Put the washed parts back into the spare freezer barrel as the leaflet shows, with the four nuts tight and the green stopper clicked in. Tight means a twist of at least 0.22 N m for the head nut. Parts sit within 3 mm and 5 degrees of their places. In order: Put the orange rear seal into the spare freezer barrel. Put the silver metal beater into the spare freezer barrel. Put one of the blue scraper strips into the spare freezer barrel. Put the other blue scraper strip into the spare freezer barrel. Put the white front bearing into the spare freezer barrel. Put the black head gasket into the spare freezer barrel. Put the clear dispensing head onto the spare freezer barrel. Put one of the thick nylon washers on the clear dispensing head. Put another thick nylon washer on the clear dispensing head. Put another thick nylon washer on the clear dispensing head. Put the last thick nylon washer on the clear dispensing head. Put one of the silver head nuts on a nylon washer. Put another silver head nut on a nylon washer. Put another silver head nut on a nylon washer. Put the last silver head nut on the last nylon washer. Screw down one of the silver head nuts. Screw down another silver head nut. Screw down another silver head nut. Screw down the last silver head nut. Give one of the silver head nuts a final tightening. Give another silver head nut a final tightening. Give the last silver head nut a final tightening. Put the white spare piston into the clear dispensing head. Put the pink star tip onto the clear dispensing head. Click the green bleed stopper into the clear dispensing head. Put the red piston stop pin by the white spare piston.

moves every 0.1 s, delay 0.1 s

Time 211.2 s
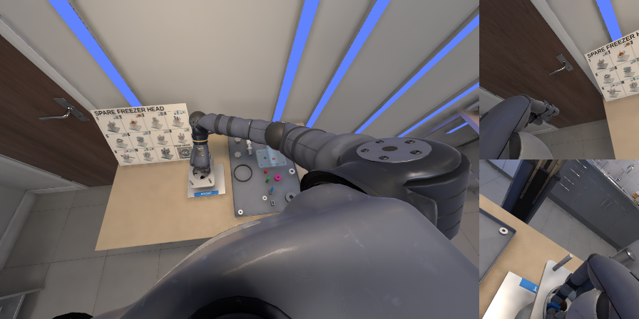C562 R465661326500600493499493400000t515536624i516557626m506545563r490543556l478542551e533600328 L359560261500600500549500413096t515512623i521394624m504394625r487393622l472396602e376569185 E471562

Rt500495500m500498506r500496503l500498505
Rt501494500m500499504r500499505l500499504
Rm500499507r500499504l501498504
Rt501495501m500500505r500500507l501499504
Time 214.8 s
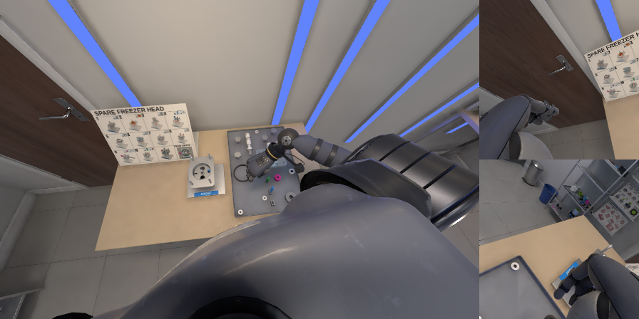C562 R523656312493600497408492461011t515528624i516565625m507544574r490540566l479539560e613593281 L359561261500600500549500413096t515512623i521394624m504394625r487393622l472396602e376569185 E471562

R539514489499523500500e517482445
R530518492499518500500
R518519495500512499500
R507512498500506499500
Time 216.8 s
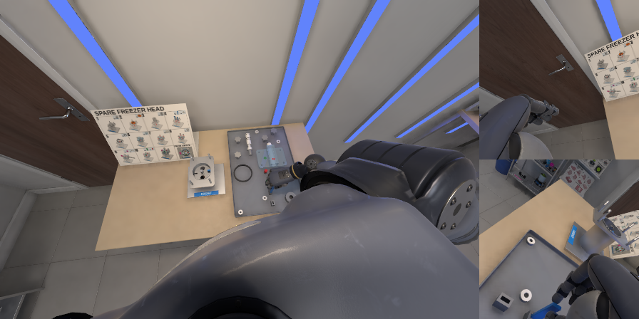C562 R538672308492600498401492489001t515534624i516557626m506543574r490541566l479539559e615592264 L359561261500600500549500413096t515512623i521394624m504394625r487393622l472396602e376569185 E471562

Ri501495500
Rt500504500i501496499
Rt500501500i500497499
Rt501505498i501493497m500500498r500500499l500500499
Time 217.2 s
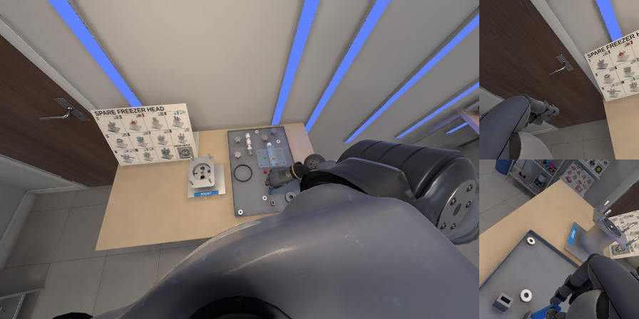C562 R538672308492600499401492489000t515536625i517553626m506543574r490541566l479539559e615592264 L359561261500600500549500413096t515512623i521394624m504394625r487393622l472396602e376569185 E471562

Rt501508497i501491497m500500497r500500497l500500497
Rm500500497l501500497
Rm500500497r500500497
Rt501508498m500500497r500500497l501501498
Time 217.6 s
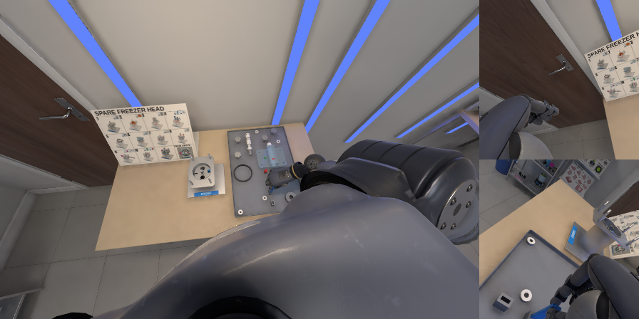C562 R538672308492600498401492489000t515537624i517552625m506544571r490540563l479539557e615592264 L359561261500600500549500413096t515512623i521394624m504394625r487393622l472396602e376569185 E471562

Rm500500497l500500498
R500499500m500500497r500500497l500500498
R500494500m500500497r500500497l500500498
R500488500
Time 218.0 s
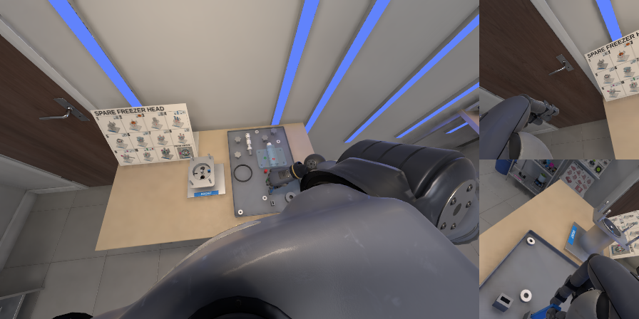C562 R538670308492600499401492489000t515537624i516552626m506544567r490540559l479540554e616591264 L359561261500600500549500413096t515512623i521394624m504394625r487393622l472396602e376569185 E471562

R500482500m500500497r500501497l500501498
R499477500500499500500
R491471502500492500500
R481468504500484500500m500501498r499501499l500501499
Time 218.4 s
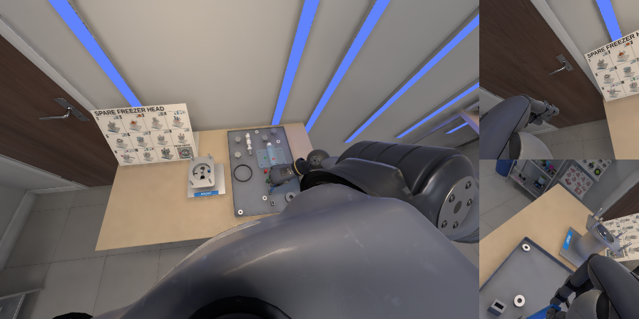C562 R537660309492600498402492484000t515537624i516552626m506544565r491541557l479540552e619587268 L359561261500600500549500413096t515512623i521394624m504394625r487393622l472396602e376569185 E471562

R469469507500480500500
R460473508499478500500e480520549
R455477509499477500500e467533546
R453480509500477500500e458535546
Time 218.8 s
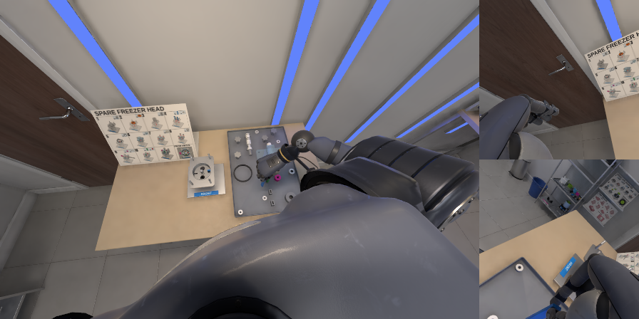C562 R521649311494600496412492454000t515537624i516552626m506545563r490542556l478541551e610595287 L359561261500600500549500413096t515512623i521394624m504394625r487393622l472396602e376569184 E471562

R452483509500477500500e449533546
R451485509500477501500
R449486510500477501500
R448488510500477500500
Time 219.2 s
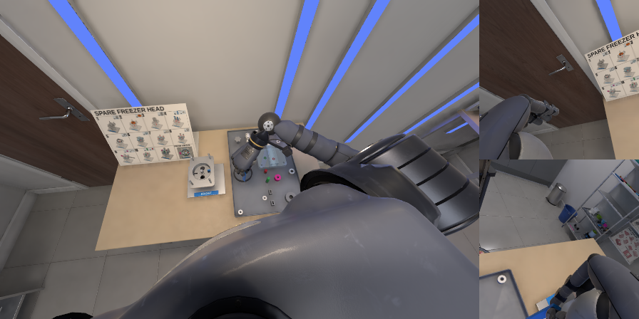C562 R497641316496600494437492423000t515537624i516552626m506545563r490542556l478541551e586607307 L359560261500600500549500413096t515512623i521394624m504394625r487393622l472396602e376569185 E471562

R448489510500477500500
R448490510500477500500
R448491509500477501500
R448493508500476501500e433483529
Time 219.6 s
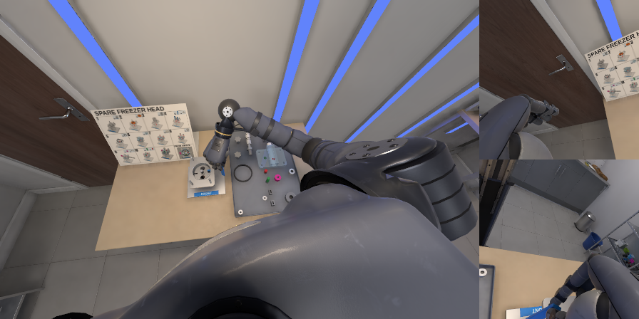C562 R477638319498600492463492407000t515537624i516552626m506545563r490542556l478541551e555608321 L359561261500600500549500413096t515512623i521394624m504394625r487393622l472396602e376569184 E471562

R448495508500476500500e434472528
R449498510500478500500e435465524
R456505508500480500500e442466515
R465514507500483501500e450471507
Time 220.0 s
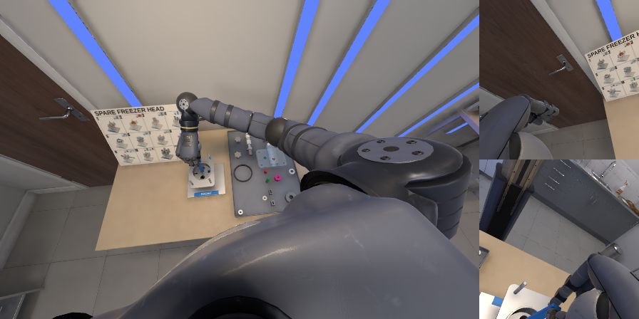C562 R455638322501600492497492400000t515537624i516552626m506545563r490542556l478541551e526594330 L359561261500600500549500413096t515512623i521394624m504394625r487393622l472396602e376569184 E471562

R480520504501490501500e469482502
R494522502e489495498
R501515501
hold
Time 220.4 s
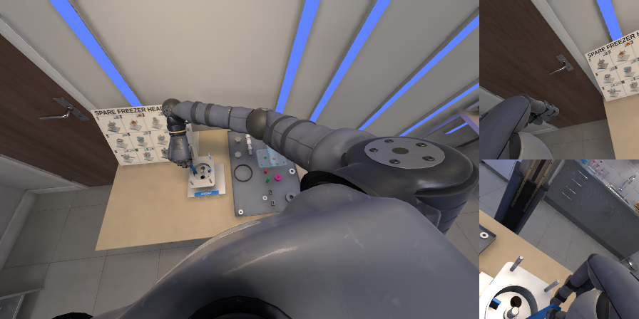C562 R450646324502600492506492401000t515537624i516552626m506545563r490542556l478541551e518590330 L359561261500600500549500413096t515512623i521394624m504394625r487393622l472396602e376569185 E471562

R501501500
hold
hold
R499500499500503500500
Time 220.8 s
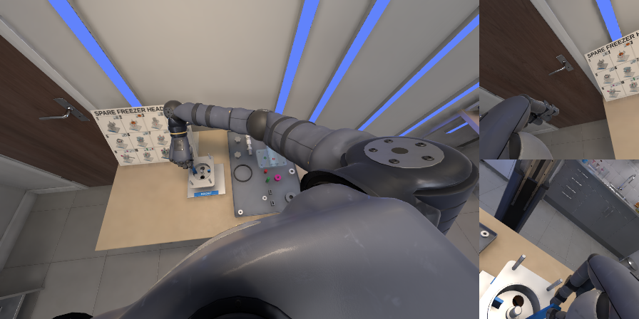C562 R450646324501600492506492400000t515537624i516552626m506545563r490542556l478541551e518590330 L359561261500600500549500413096t515512623i521394624m504394625r487393622l472396602e376569185 E471562

R499501499500505500500
R500503500500504500500
R500504500
R500505500
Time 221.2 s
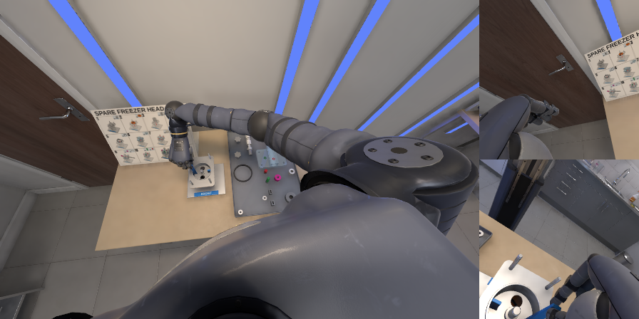C562 R449647323501600492501492400000t515537624i516552626m506545563r490542556l478541551e518591330 L359561261500600500549500413096t515512623i521394624m504394625r487393622l472396602e376569185 E471562

R500505499
R500505499
R500504500
R500504500
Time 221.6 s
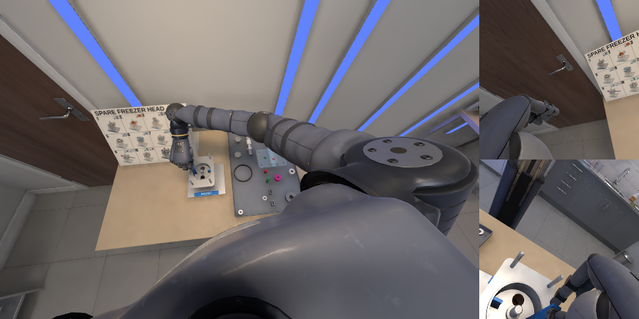C562 R449650323501600492501492400000t515537624i516552626m506545563r490542556l478541551e518591329 L359561261500600500549500413096t515512623i521394624m504394625r487393622l472396602e376569185 E471562

R501504500
R500503500
hold
hold
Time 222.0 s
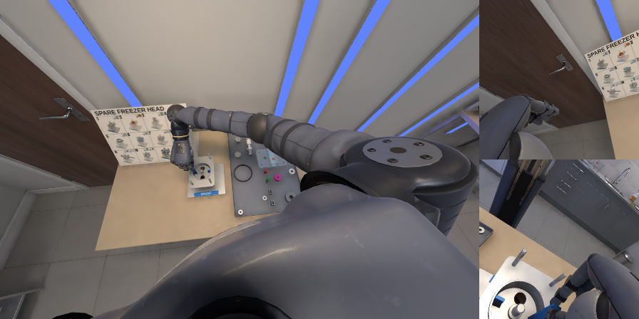C562 R449651323501600492501492400000t515537624i516552626m506545563r490542556l478541551e518592329 L359561261500600500549500413096t515512623i521394624m504394625r487393622l472396602e376569185 E471562

hold
R501506500
R501512500
R500516500
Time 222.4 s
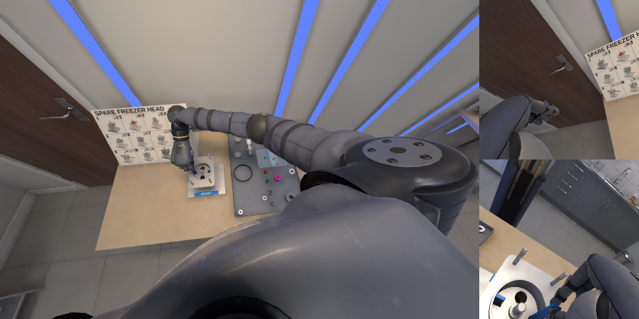C562 R450653323501600492501492400000t515537624i516552626m506545563r490542556l478541551e517593328 L359561261500600500549500413096t515512623i521394624m504394625r487393622l472396602e376569185 E471562

R500516500
R500514500
R500510500501500500500
R500507500
